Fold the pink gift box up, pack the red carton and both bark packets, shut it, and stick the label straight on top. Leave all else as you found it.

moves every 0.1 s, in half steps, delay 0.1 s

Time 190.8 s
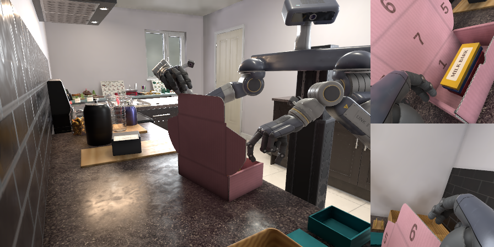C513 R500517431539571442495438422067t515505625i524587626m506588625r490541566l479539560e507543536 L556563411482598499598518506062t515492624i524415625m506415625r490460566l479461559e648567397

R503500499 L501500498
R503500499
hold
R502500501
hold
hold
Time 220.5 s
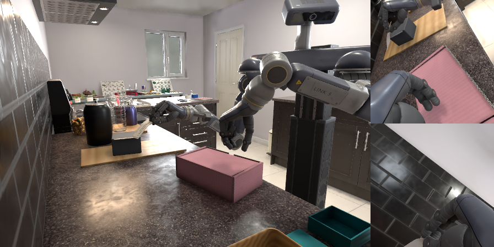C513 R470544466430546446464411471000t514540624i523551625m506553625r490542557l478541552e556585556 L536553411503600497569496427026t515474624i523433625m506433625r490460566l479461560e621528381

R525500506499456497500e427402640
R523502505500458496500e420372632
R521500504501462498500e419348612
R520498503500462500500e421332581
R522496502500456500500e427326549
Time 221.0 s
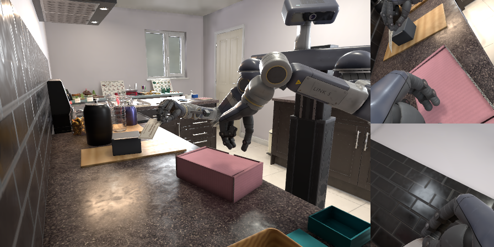C513 R477544467456547423477412459000t515540624i523551625m506553625r490542557l478541552e536551588 L536553412503600497569496427026t515474624i523433625m506433625r490460566l479461560e621528381

R529494499501450498500e432336514
R532494498501444498500
R534492498500440500500
R538492493500438500500
R541492488500436500500
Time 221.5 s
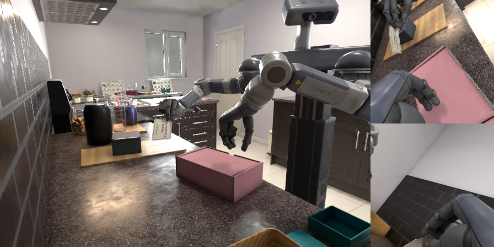C513 R486543466498547412499412453000t515540624i523551625m506553625r490542557l478541552e520516584 L536553412503600497569496427026t515474624i523433625m506433625r490460566l479461560e621528381

R550494477500436500500
R561494463500438500500
R570496440498454499500e456498416
R575500417498474499500
R578502405500490500500
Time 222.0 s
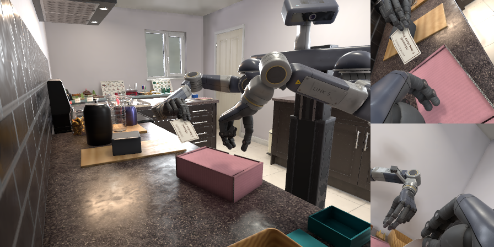C513 R502542455542547422522412458000t515540624i523551625m506553625r490542557l478541552e508514563 L536553412503600497569496427026t515474624i523433625m506433625r490460566l479461560e621528381

R579502403
R576502404e481518436
R574504405
R551502433
R521500473
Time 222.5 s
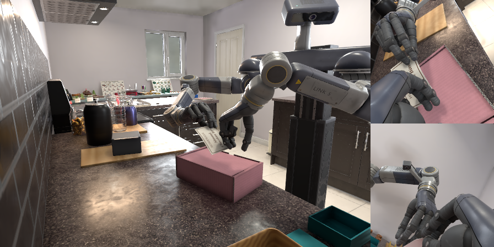C513 R521543431544547424523412459000t515540624i523551625m506553625r490542557l478541552e504518549 L536552412503600497569496427026t515474624i523433625m506433625r490460566l479461560e621528381

R504498498t502506498i500498499m500498499
hold
hold
hold
R506510509500490500500
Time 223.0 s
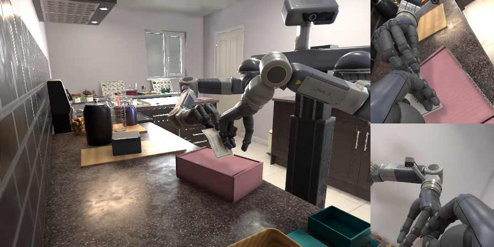C513 R523544427544547423523412459000t515541624i524552625m506553625r490542557l478541552e503519547 L536553412503600497569496427026t515474624i523433625m506433625r490460566l479461560e621528381

R513520520500482500500
R516522524500478500500
R515522521500480500500
R510518514500488500500
R506516506 L497500505
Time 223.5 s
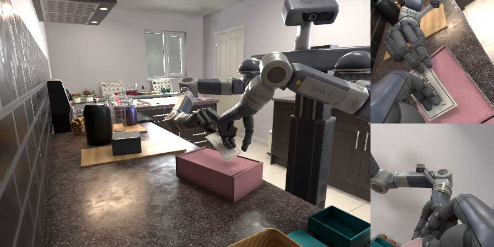C513 R527549432555547431529412463000t515541624i524552625m506553625r490542557l478541552e503521544 L536553412503600497569496427026t515474624i523433625m506433625r490460566l479461560e621528381

R495516508 L476514523
R489522514 L455528538500498500500
R485526517 L455540542e459508517
R487528518 L466544535
R489530514 L483540520
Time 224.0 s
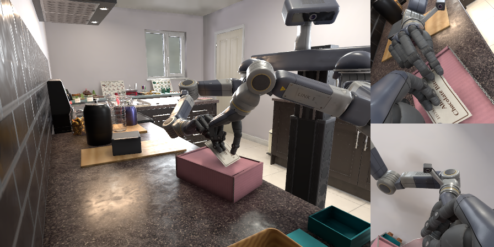C513 R524555435555547431529412463000t515541624i524552625m506553625r490542557l478541552e503524545 L527560419503600497569496428026t515474624i523433625m506433625r490460566l479461560e613530384

R494530510 L496534507
R495534504t500504498i498495498 L502530501i501498501
R498530503m500499499 L503526499i501497501
R498518503 L506520499
Rm500499499 L507518497i501495502
